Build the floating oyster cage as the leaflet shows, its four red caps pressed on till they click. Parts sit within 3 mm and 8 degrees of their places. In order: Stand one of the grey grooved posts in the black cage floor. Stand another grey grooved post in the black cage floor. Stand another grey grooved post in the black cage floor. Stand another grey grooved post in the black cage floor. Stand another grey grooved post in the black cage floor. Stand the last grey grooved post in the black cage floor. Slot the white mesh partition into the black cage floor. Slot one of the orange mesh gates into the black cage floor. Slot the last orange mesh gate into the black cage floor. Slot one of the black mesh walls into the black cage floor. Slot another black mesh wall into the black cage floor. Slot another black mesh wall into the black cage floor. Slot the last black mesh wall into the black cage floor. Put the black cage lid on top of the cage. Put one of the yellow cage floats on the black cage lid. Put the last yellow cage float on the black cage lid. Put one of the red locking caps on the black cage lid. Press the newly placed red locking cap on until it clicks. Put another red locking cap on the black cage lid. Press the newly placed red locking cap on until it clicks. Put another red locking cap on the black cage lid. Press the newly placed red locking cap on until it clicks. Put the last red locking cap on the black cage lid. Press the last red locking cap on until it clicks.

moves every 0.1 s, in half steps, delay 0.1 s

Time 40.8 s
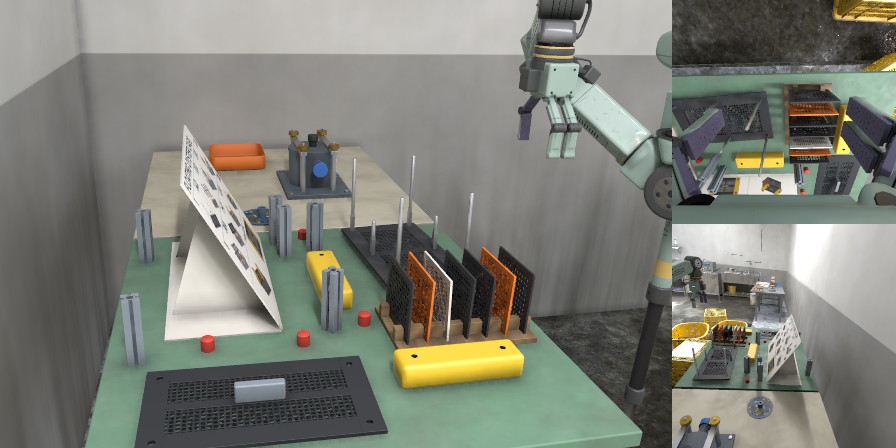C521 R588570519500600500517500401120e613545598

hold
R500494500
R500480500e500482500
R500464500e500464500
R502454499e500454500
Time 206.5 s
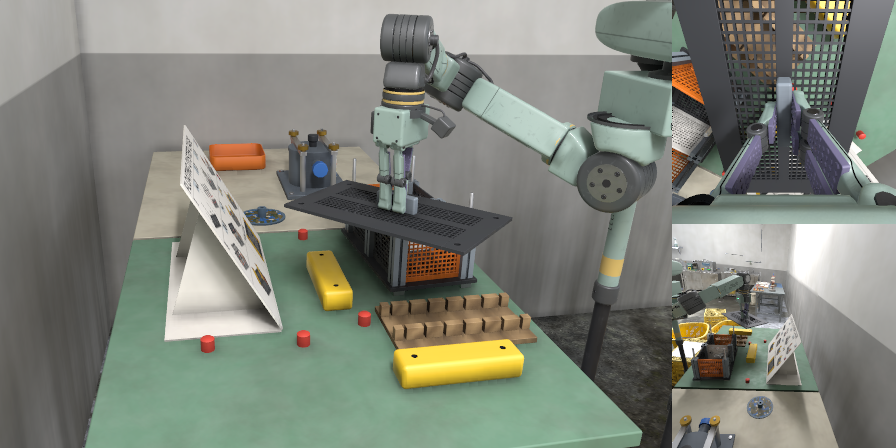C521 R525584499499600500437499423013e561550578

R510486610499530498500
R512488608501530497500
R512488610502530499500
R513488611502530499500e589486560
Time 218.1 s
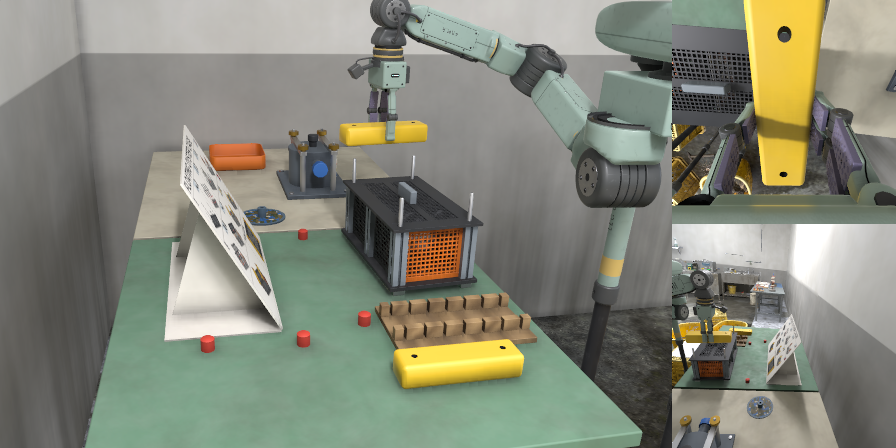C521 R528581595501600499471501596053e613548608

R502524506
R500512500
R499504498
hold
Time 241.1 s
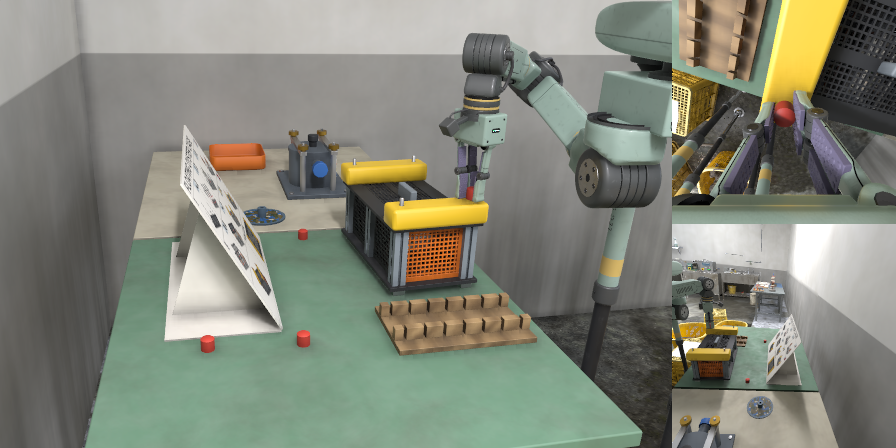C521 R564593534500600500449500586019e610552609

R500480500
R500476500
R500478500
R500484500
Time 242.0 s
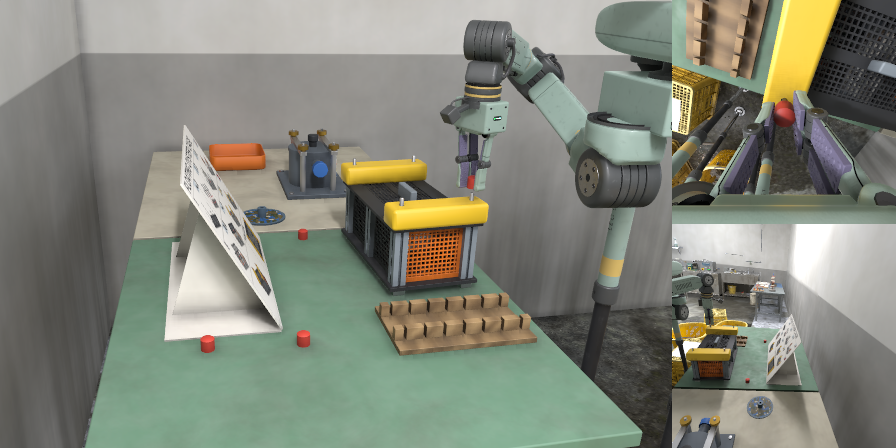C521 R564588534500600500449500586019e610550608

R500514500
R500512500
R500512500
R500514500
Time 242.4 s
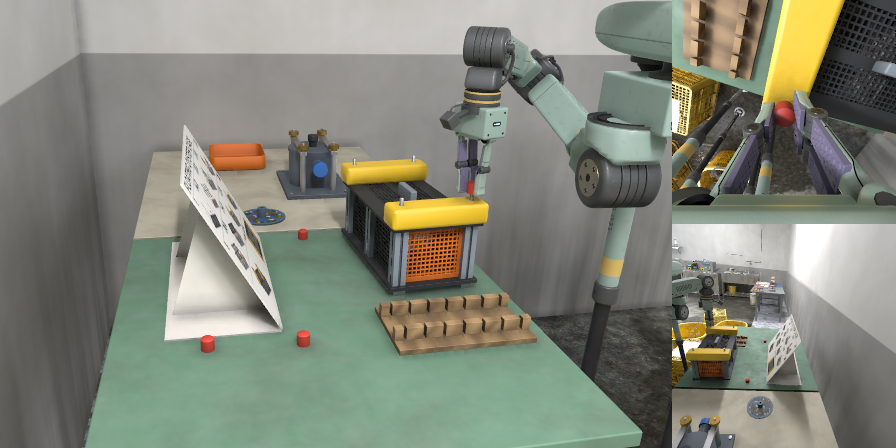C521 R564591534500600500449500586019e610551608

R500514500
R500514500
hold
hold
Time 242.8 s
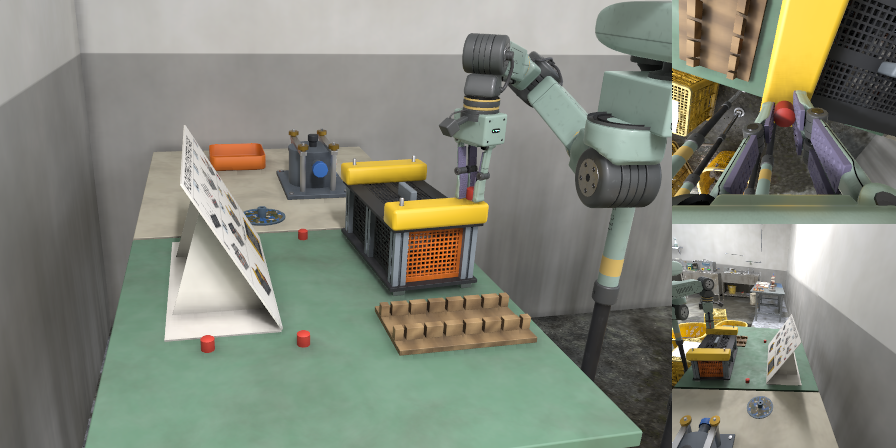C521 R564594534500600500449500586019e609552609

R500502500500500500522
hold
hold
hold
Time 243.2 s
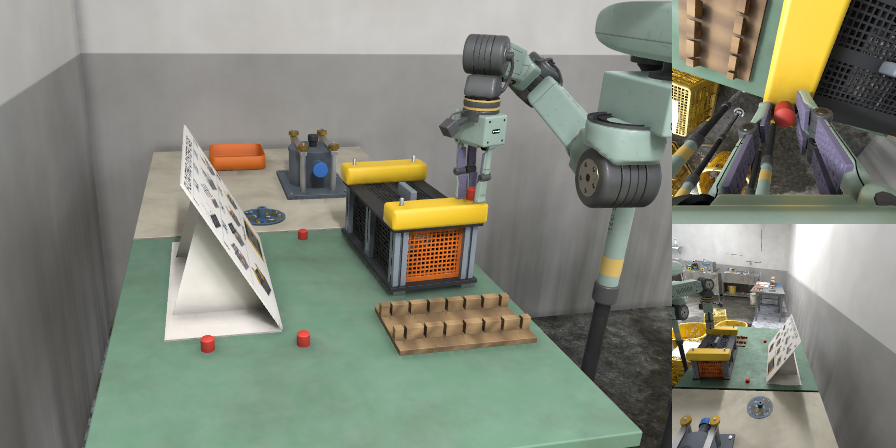C521 R564594534500600500449500586034e610552609

hold
hold
R500498500
R500484500
R498468501
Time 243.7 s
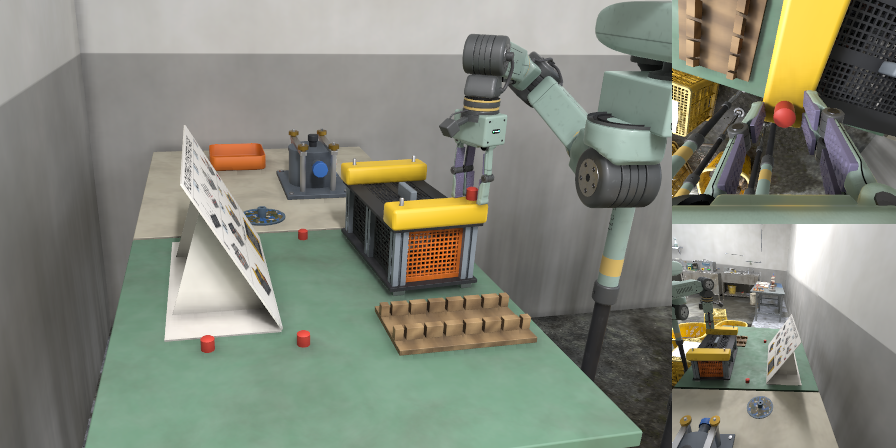C521 R564593534500600500449500586042e610552609

R497466505
R497474509
R496484508498500501500
hold
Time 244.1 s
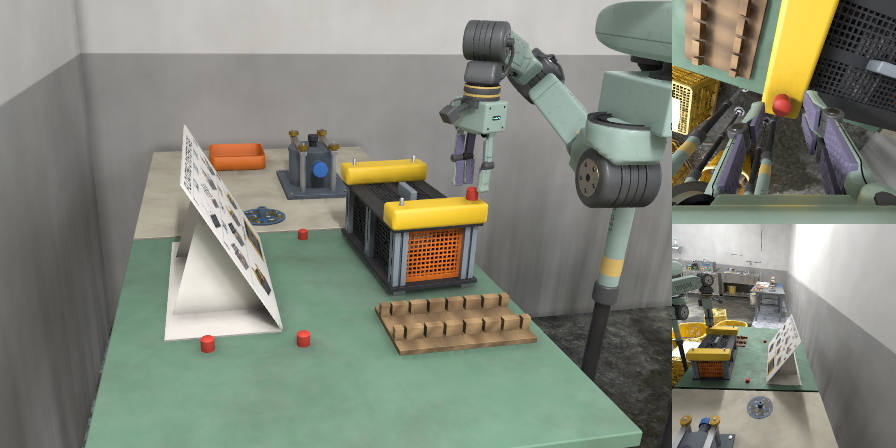C521 R563587535500600500449500586042e610550608

hold
R500502500500500500460
R500502500500500500460
R500500500500500500460
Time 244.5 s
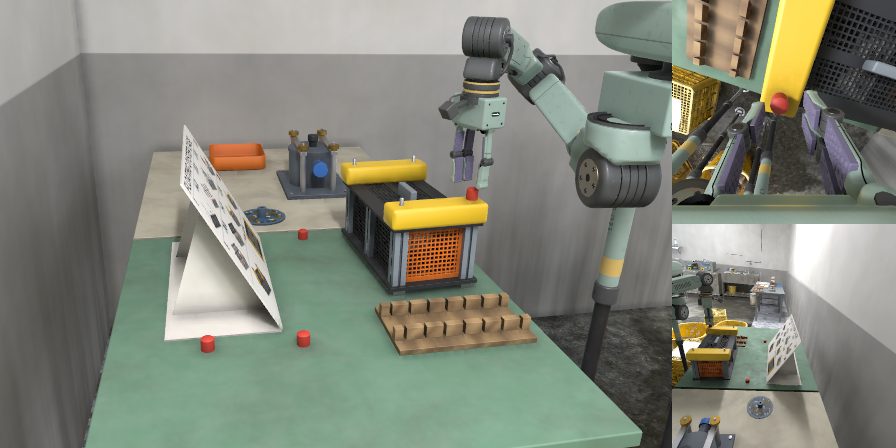C521 R563587535500600499449500586042e610551608

hold
hold
hold
hold
R500500500500500500464
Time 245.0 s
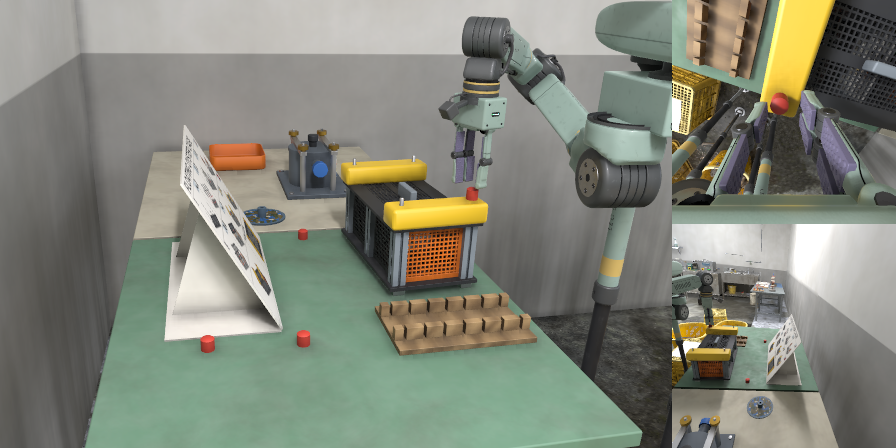C521 R563587535500600499449500586028e610551608

hold
hold
hold
hold
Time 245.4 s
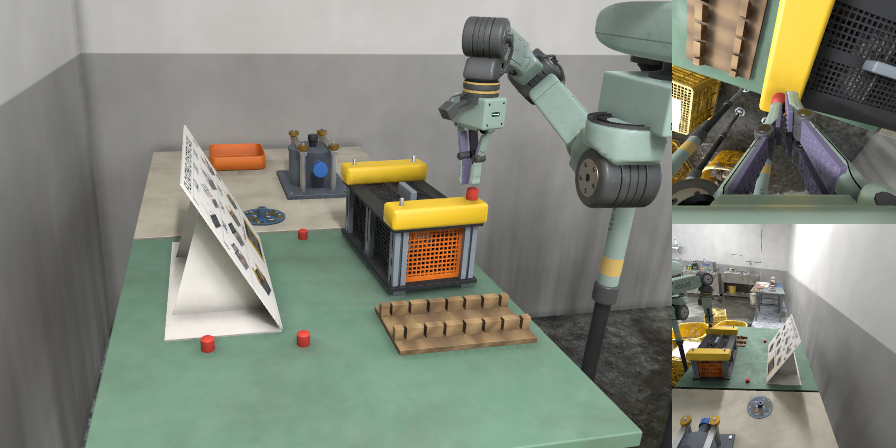C521 R563587535500600499449500586000e610551608

R500502500
R500506500
R500512500
R500514500
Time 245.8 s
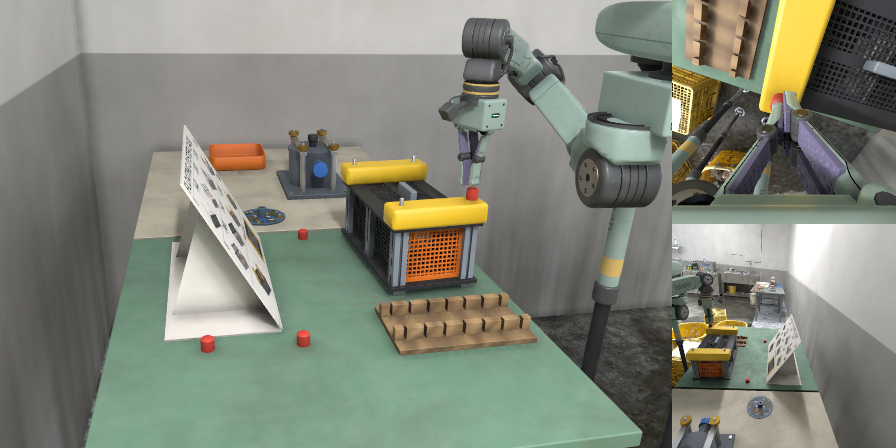C521 R563588535500600499449500586000e610551609

R500516500
R500518500
R500524500
R500528500
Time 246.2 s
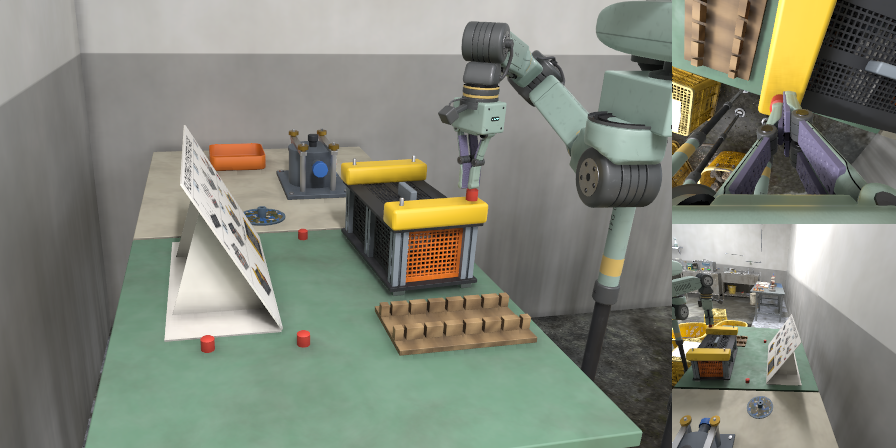C521 R563589535499600499449501586000e610552609

R500532500
R500534500
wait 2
R501522497
R503510497
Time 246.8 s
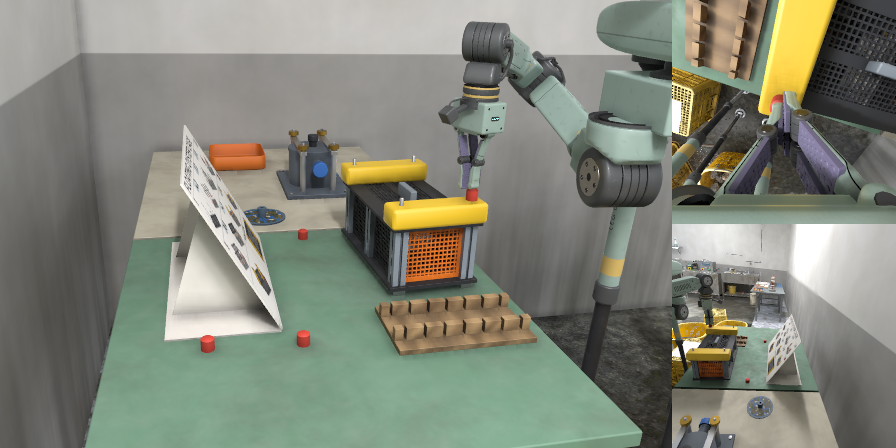C521 R563589535499600499449501586000e610552609

R504498494
R506488492502500499536
R503486495
hold
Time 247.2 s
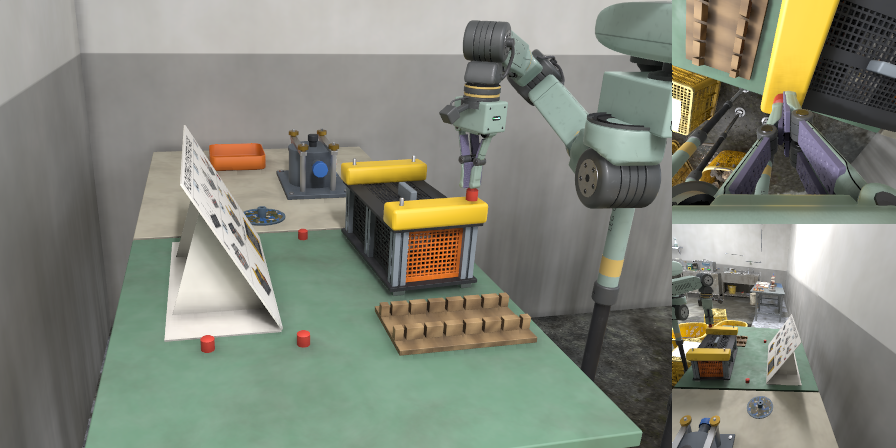C521 R564587534500600500449500586001e610550608

hold
hold
hold
hold
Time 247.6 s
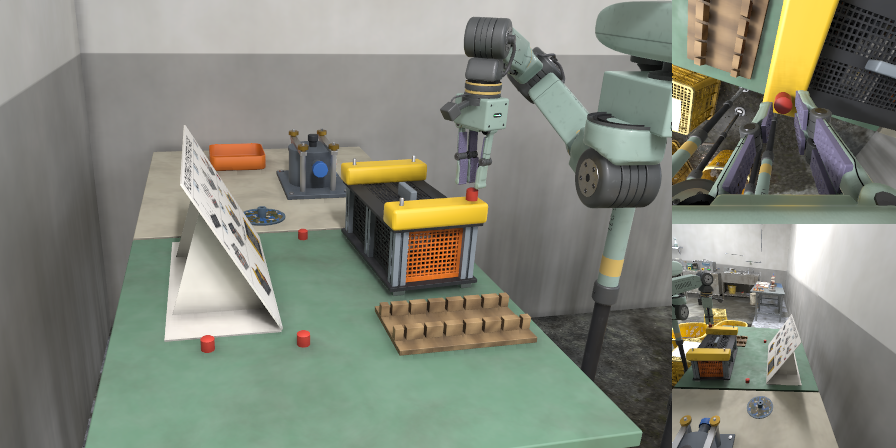C521 R564587534500600500449500586033e610550608

hold
R500502500
R502512499
R502524499
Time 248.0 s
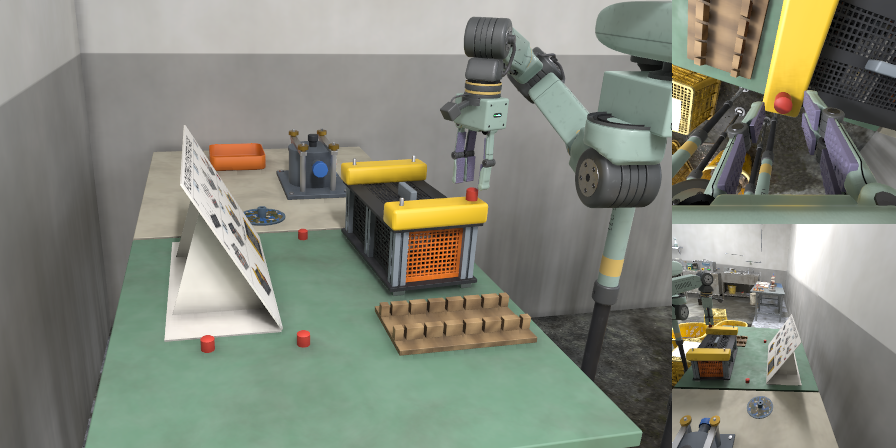C521 R564587534500600500449500586042e610550608

R500530500
R498526501
R500516500
hold
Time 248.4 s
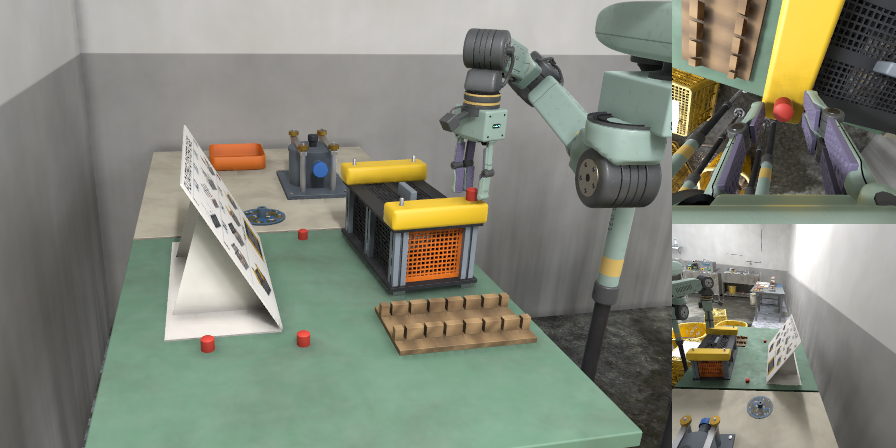C521 R564593534500600500449500586042e610553609

hold
R500500500500500500460
R500500500500500500460
R500500500500500500460
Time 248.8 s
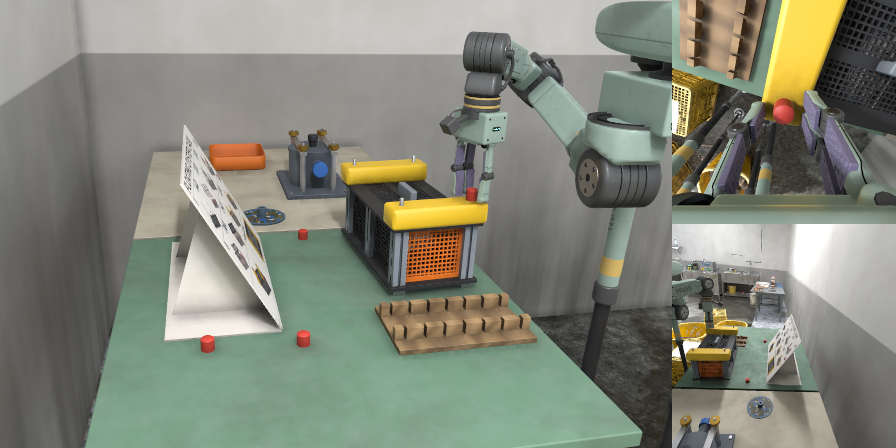C521 R564593534500600500449500586037e610553609

hold
hold
hold
R498500501
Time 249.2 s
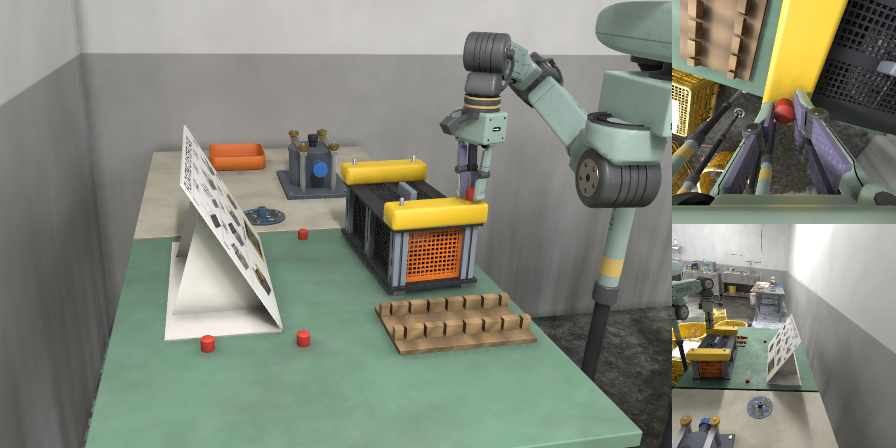C521 R564593534500600500449500586020e610553609

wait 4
R498498501
hold
hold
R498498501500500500522
hold
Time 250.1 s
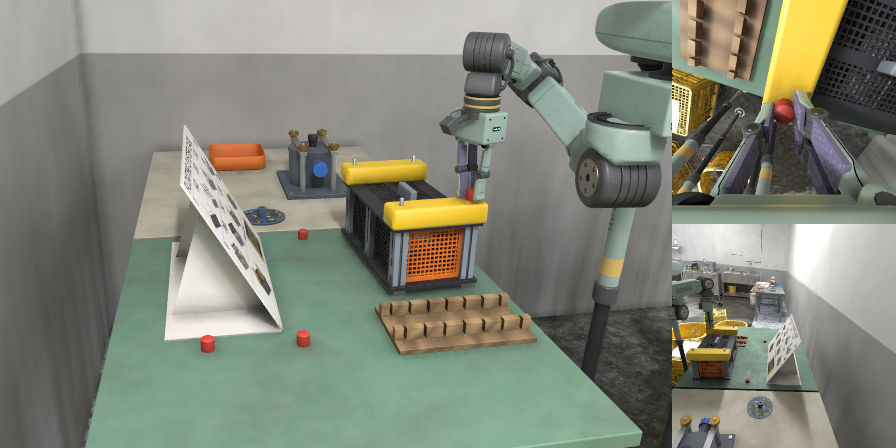C521 R564593534500600500449500586020e610553609

hold
hold
hold
hold
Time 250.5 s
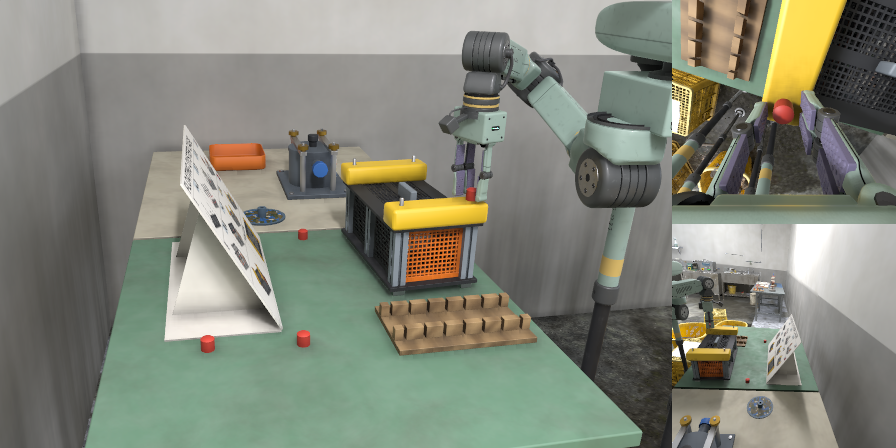C521 R564593534500600500449500586042e610552609

R500494500
R500480500
R492468494500498500500
R478460484
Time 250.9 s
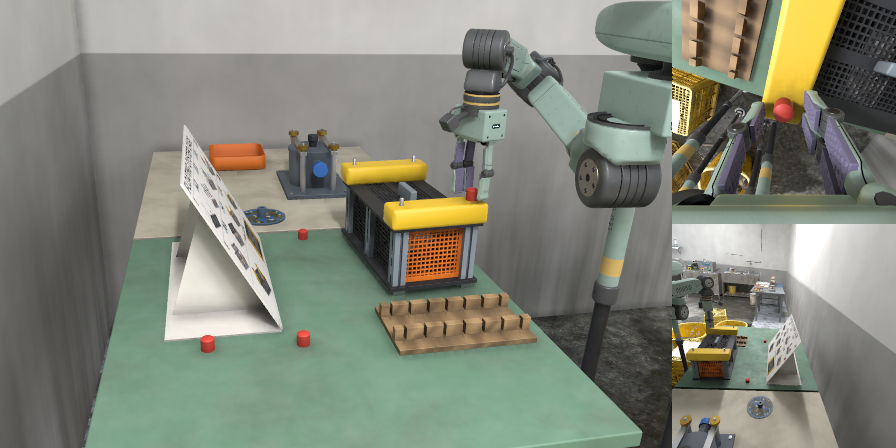C521 R564590534500600500449500586042e609551608

R458466467500496500500
R435480448500492500500
R419498438500492500500
R411510434501492502500
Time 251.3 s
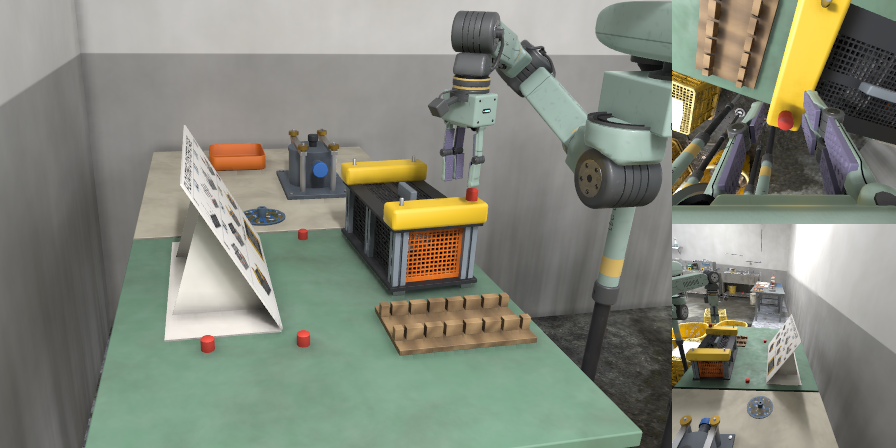C521 R553584526501600500445500584042e595543600

R413516433499492503500e395512450
R415518433499490503500e396522445
R413520433498490501500e409514441
R414518435501492502500e423504437
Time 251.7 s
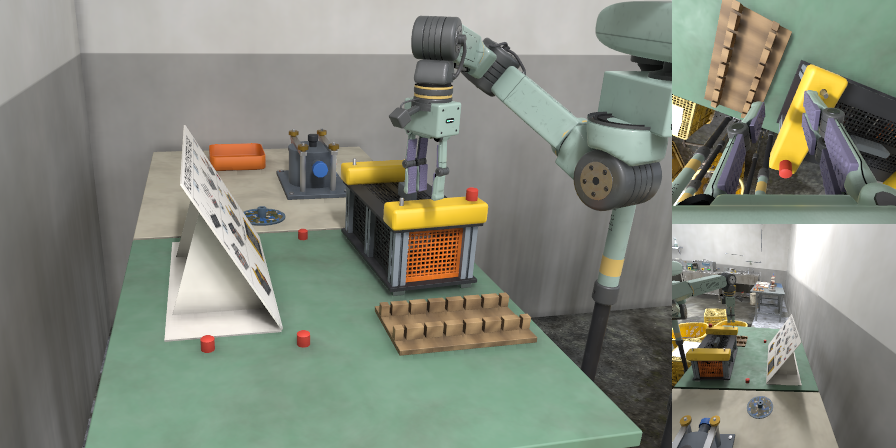C521 R535587512501600500440500580042e574545588

R416524435499492503500e428508435
R420540440499492503500
R428556446499494503500
R433568448499494503500
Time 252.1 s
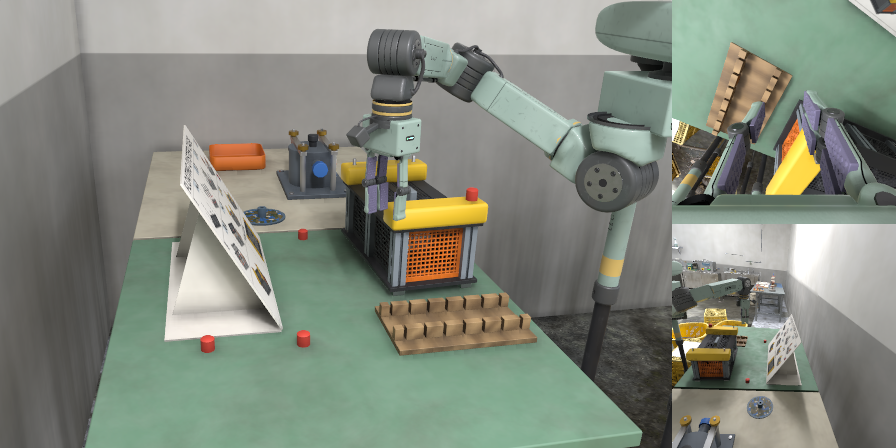C521 R518593499501600500436501577042e560548575

R436576451501492502500
R437578453501494502500
R437580453499494503500
R437578453499494503500
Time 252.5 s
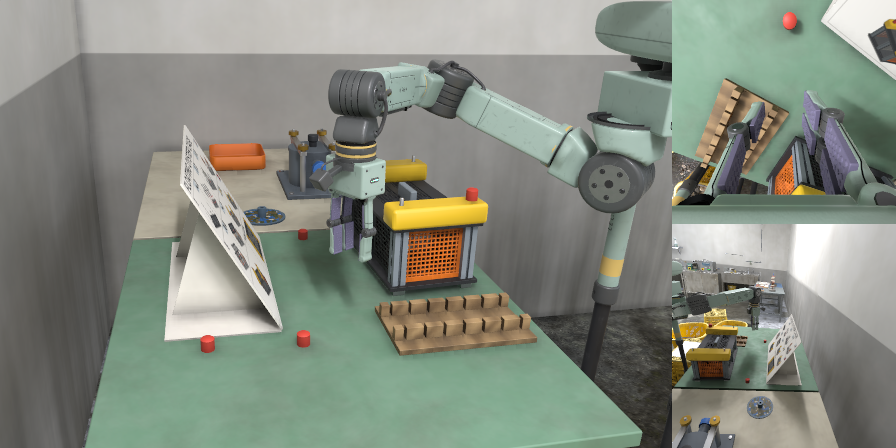C521 R504609489501600501432500574042e549556564

R439578455498494501500
R441576454498494501500
R450566462499494503500
R466550473
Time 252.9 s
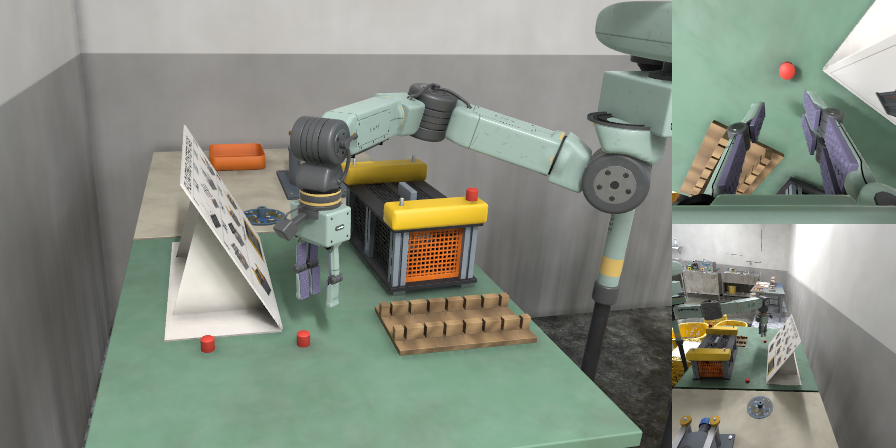C521 R491625479501600500429501571042e542565552

R482530489
R492514496
hold
hold
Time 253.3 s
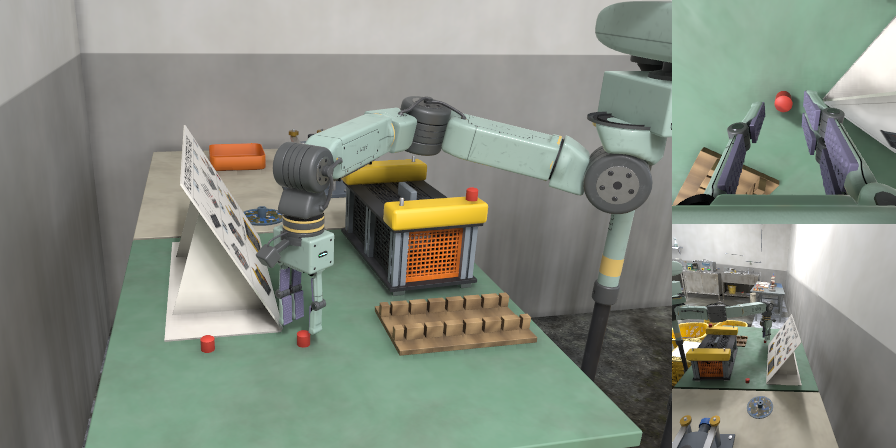C521 R488630477500600500428500570042e541567550

hold
R501516502
R503530501502500499500
R502536499
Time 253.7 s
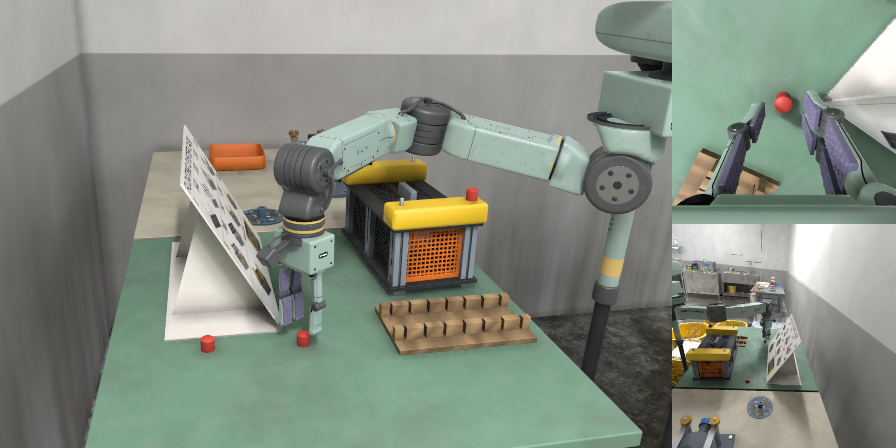C521 R488632477500600500428500570042e541569550

R499532498
R500518500
hold
R500500500
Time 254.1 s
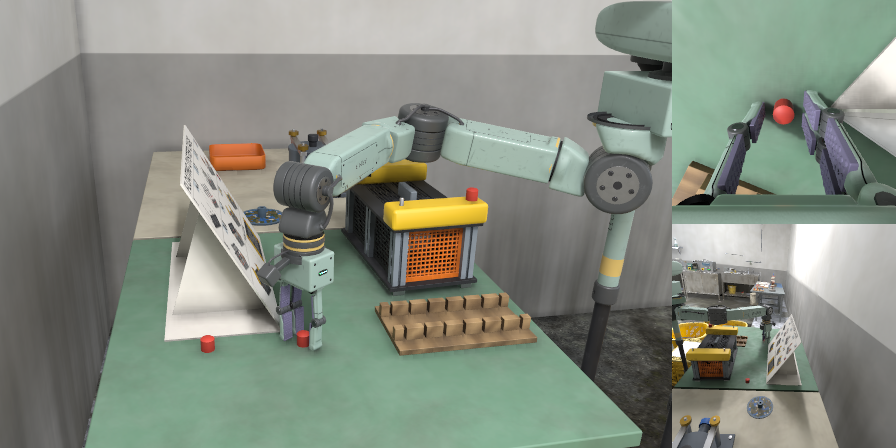C521 R488637477500600501428500570042e540571550

R500500500500500500460
R500500500500500500460
R500500500500500500460
hold
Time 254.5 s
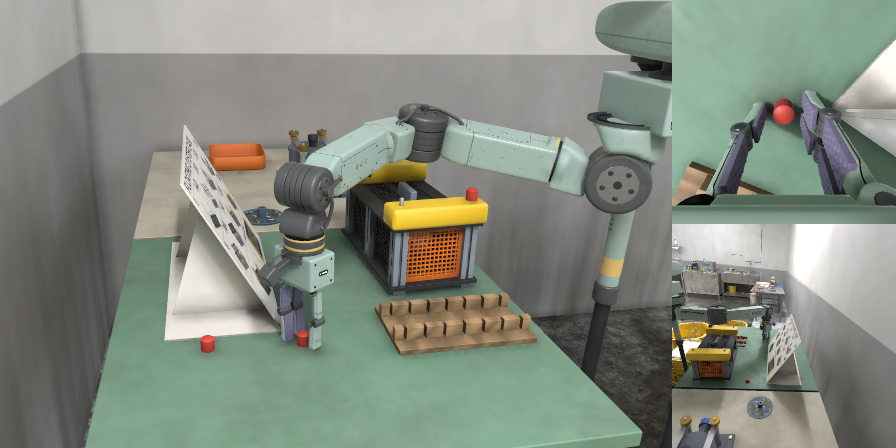C521 R488637477500600500428500570031e540571550

hold
hold
hold
hold
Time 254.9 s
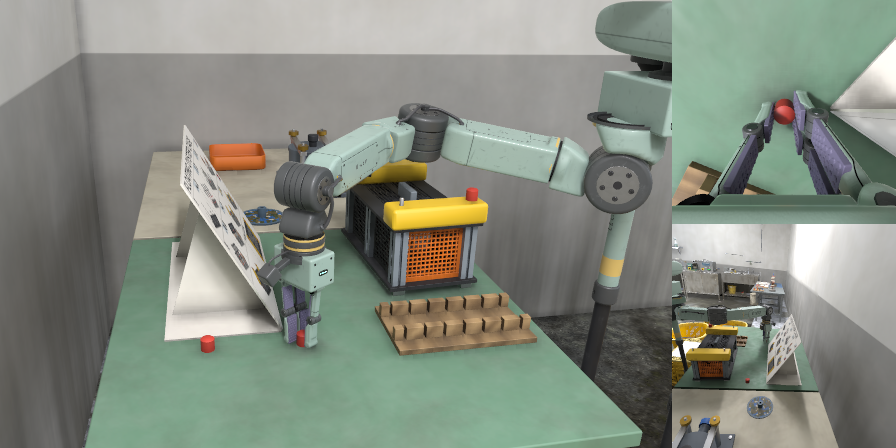C521 R488637477500600500428500570020e540571550

R500498500
R501486502
R503470503
R516450518
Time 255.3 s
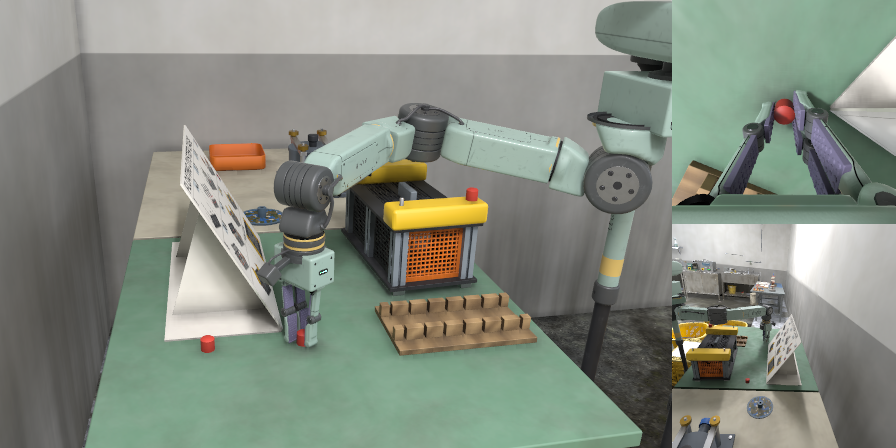C521 R488635477500600501428500570020e541569550

R529436533
R538424547
R541418550
R546416550
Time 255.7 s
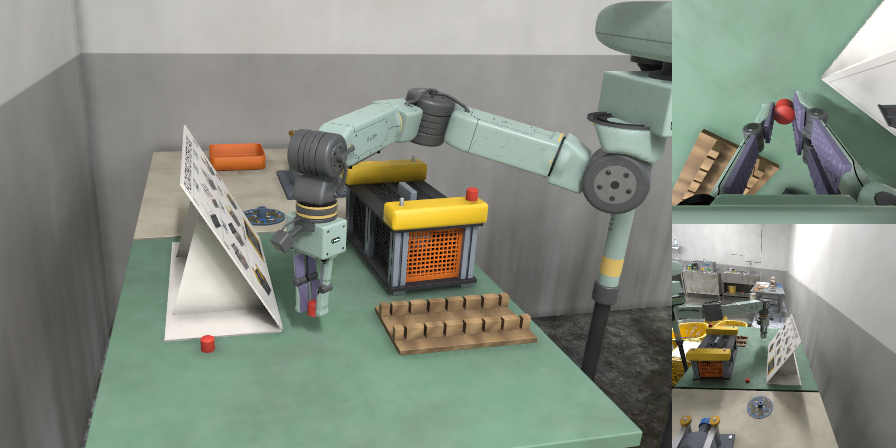C521 R495621484499600500428499570020e546560561

R546420550
R544418553
R544418551
R544418551
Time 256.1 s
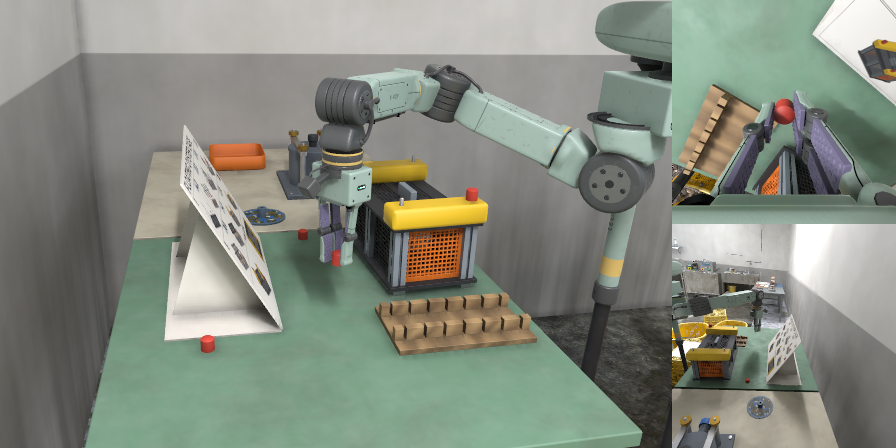C521 R504604495499600500429499570020e555551571

R544418551
R544416551
R544422551e543476535
R549436555
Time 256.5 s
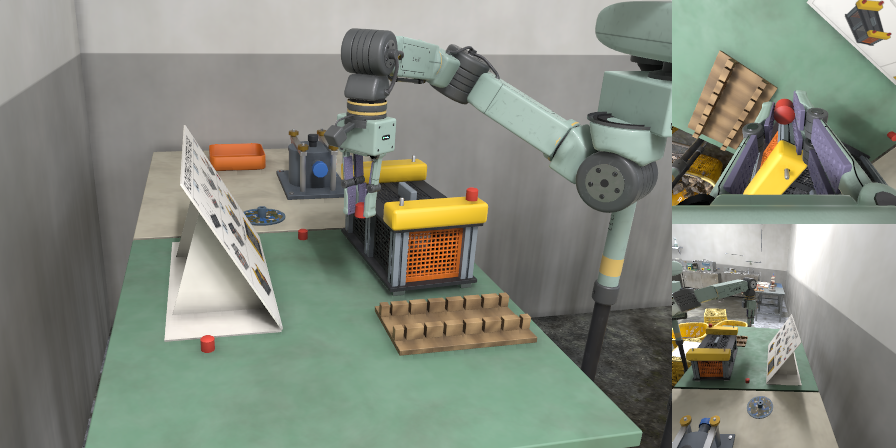C521 R514587505499600500429499570020e565544579

R553458561
R558484568
R558506569
R547526554
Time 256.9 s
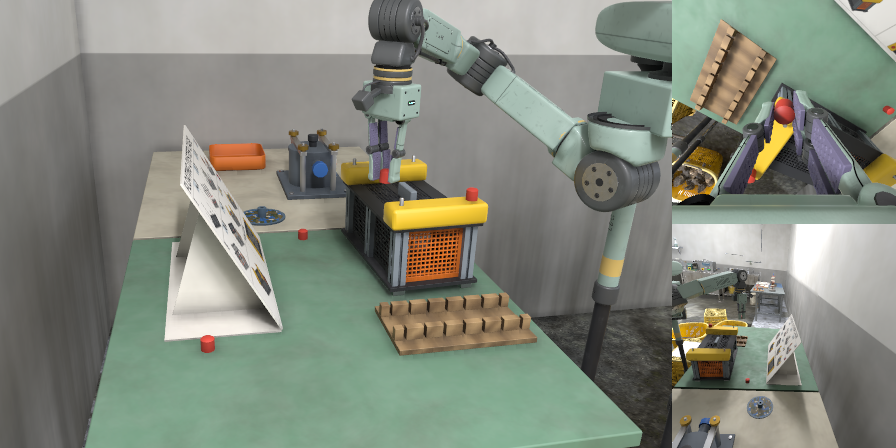C521 R525580518499600500429499570020e577545591

R529538533
R513536513
R501524504
R500512500
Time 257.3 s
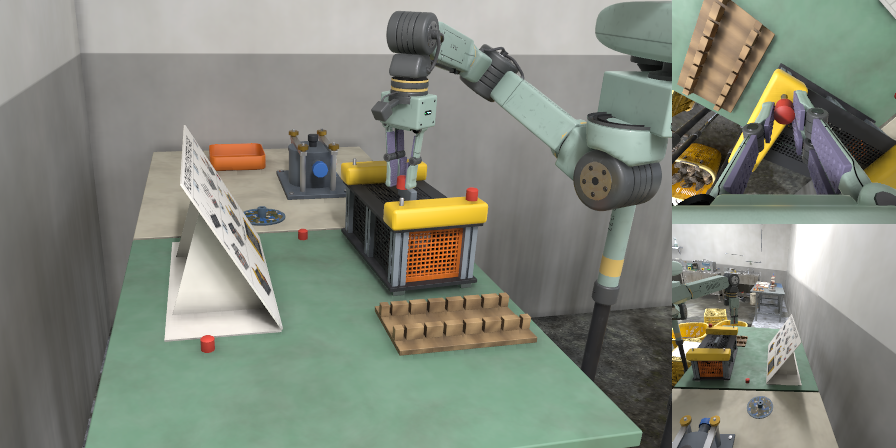C521 R531586524500600500428500570020e581549595

hold
hold
hold
R498504501497500499500
R497508499497500497500
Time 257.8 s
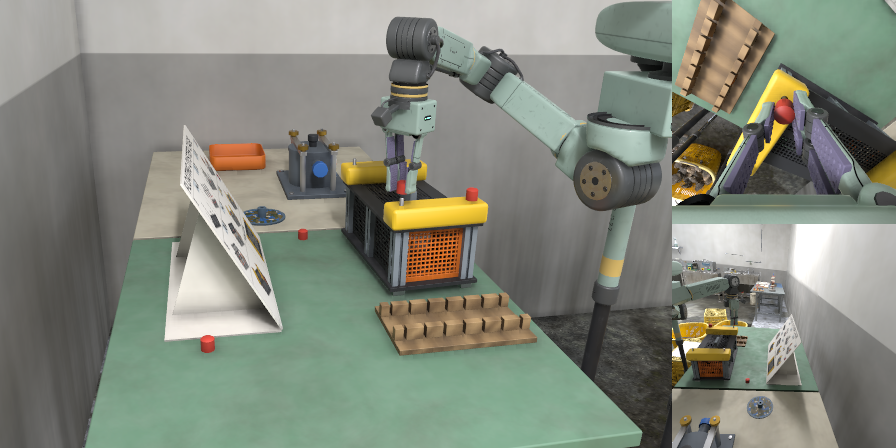C521 R530587524500600500428500570020e581549596

R497510499
R500512500
R500512500
R500514500
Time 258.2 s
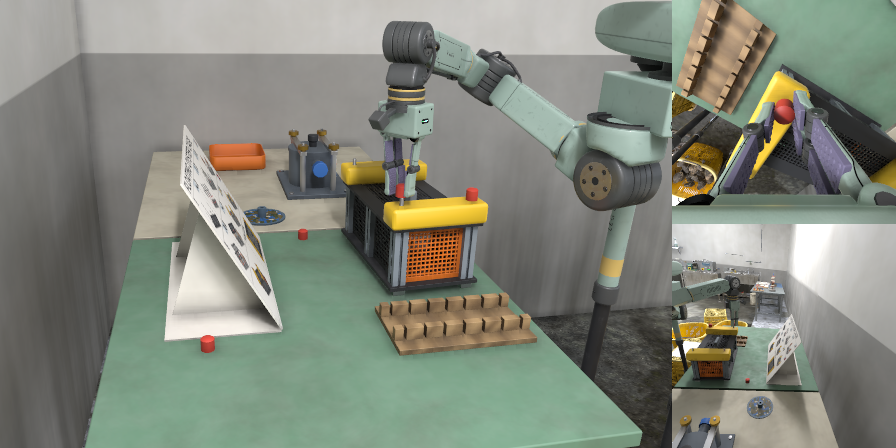C521 R530589524502600499428502570020e580551596

R500516500
R498518501
R498510501
R498504501
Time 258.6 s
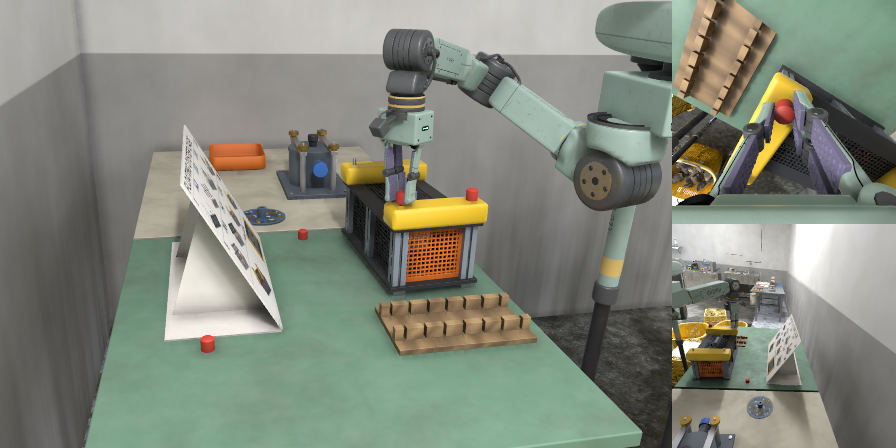C521 R530592524502600499428502570020e580552597

hold
hold
R498502501500500500522
hold
hold
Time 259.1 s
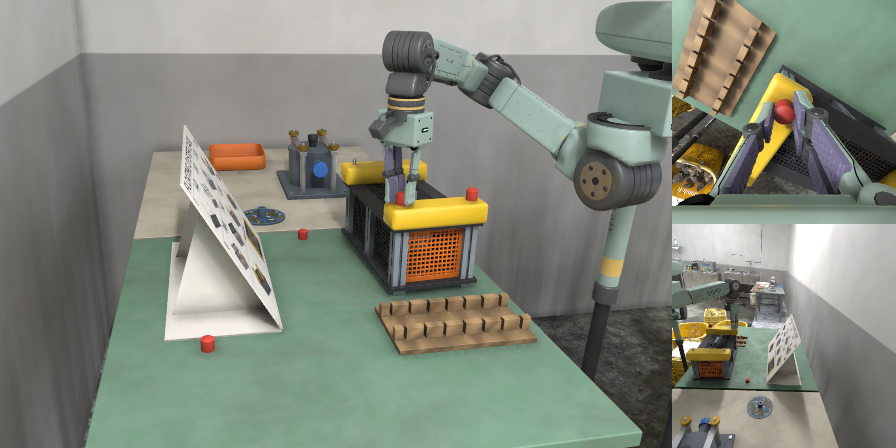C521 R530593524502600499429502570024e580552597

hold
hold
hold
R500490500
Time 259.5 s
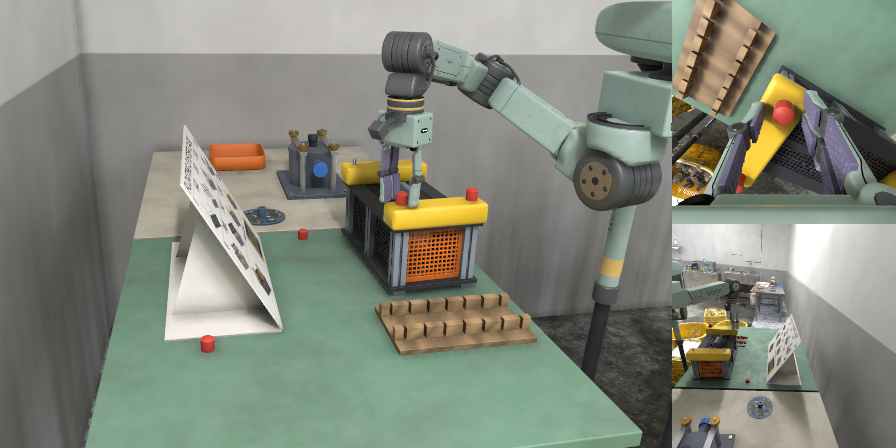C521 R530593524502600499429502570042e580552597

R500476500
R499468503501500502500
R496474506501500504500
R494484506501500504500
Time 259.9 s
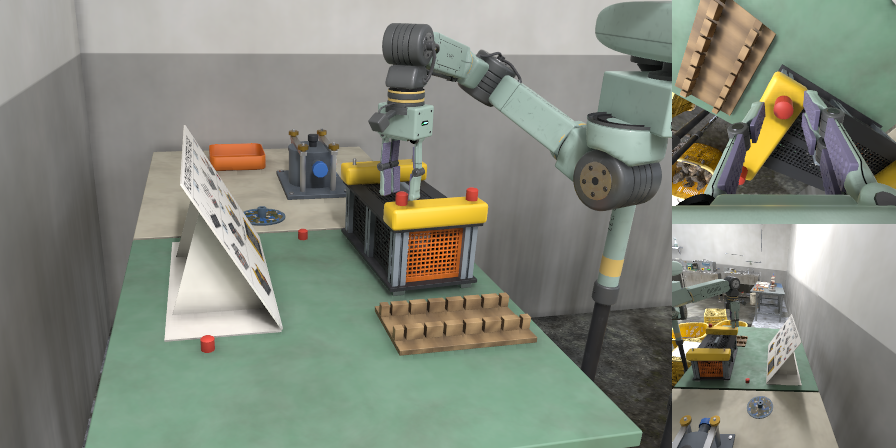C521 R530588525501600499428501570042e581550596

hold
hold
R500500500500500500460
R500500500500500500460
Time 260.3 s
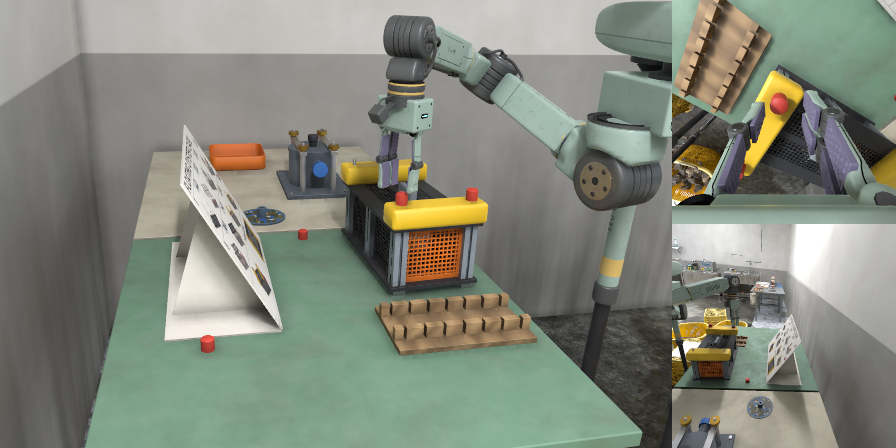C521 R529587525500600500428500570042e581549596

R500500500500500500460
R500500500500500500463
hold
hold
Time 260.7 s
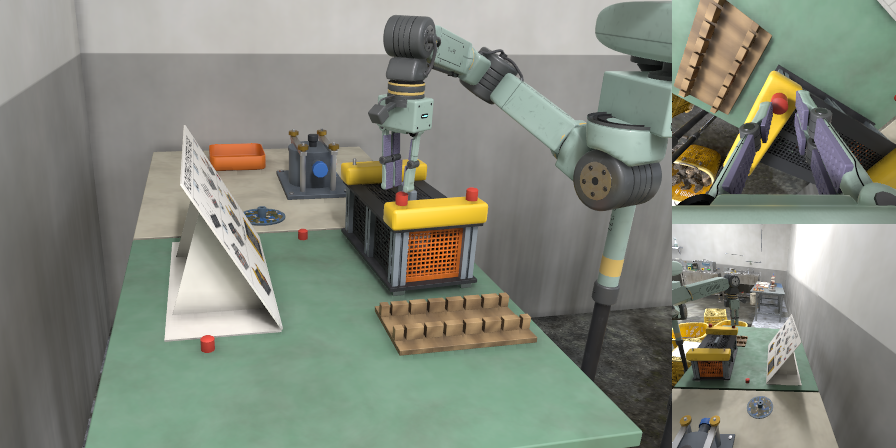C521 R529587525500600500428500570016e581549596

hold
hold
R500502500
R500506500
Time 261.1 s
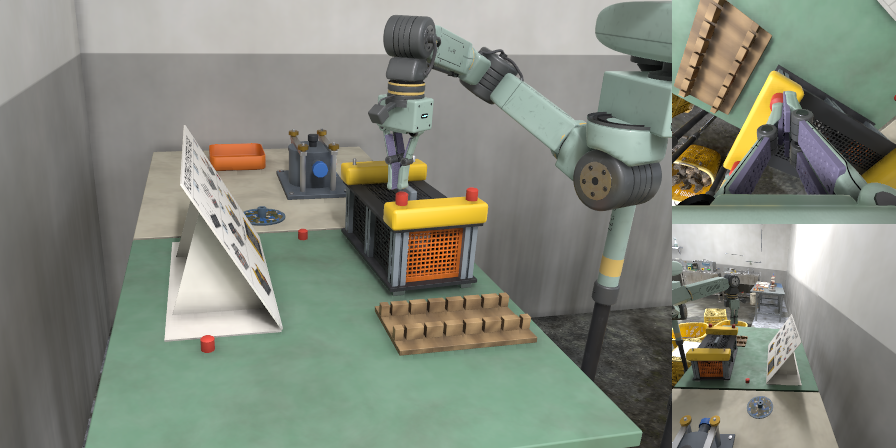C521 R529587525500600500429500570000e581549596

R500512500
R500514500
R500516500
R500518500
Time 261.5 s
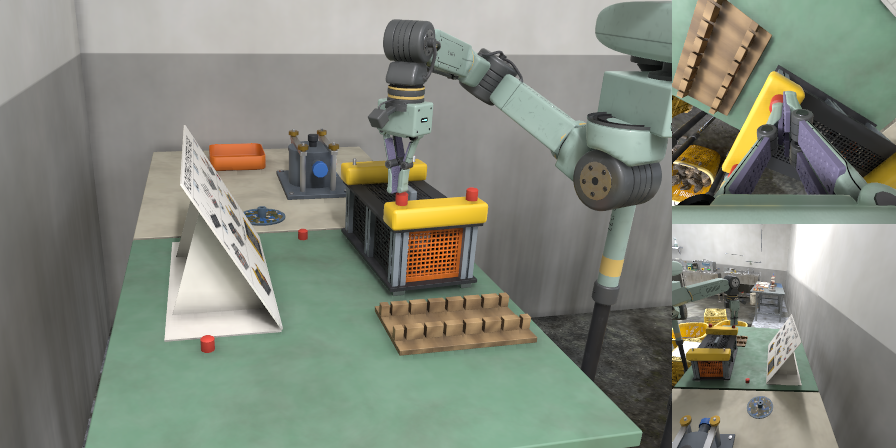C521 R529588525500600500428500570000e581550596

R498524501
R498528501
R498532501
hold
